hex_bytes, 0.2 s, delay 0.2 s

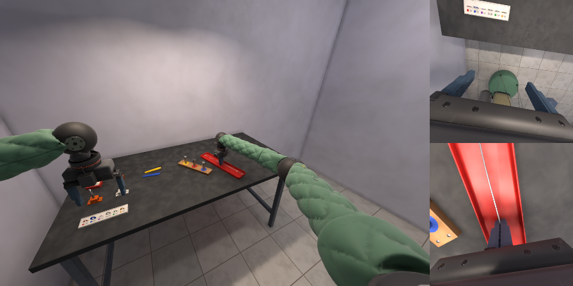R 49 627 930, 0 100 0, 71 0 71, 1. L -369 370 355, 0 100 0, 93 0 37, 110. Camera 648, 0 44 90, 100 0 0

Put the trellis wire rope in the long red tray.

8057FF7FD800800800B39800800800800800800000
